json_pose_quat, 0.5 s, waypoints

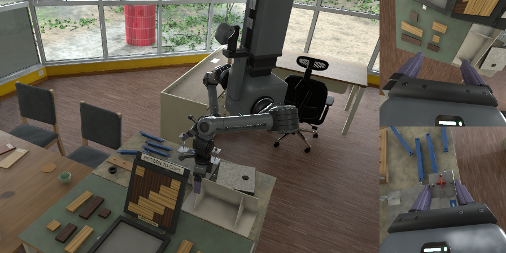R 197 -422 149, 45 -46 -77, -73 -69 -1, 57. L 429 346 472, 0 0 -100, -60 -80 0, 94. Base. Camera 869 1233 1413, -32 -77 -55, -93 36 5
{"right": {"position": [0.197, -0.422, 0.149], "rotation": [0.129, 0.863, -0.374, 0.315], "gripper": 0.057}, "left": {"position": [0.429, 0.346, 0.472], "rotation": [0.000, 0.948, -0.317, 0.001], "gripper": 0.094}, "base": [0.000, 0.000, 0.000]}

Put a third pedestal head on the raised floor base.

{"right": {"position": [0.198, -0.422, 0.138], "rotation": [0.130, 0.863, -0.377, 0.312], "gripper": 0.047}}
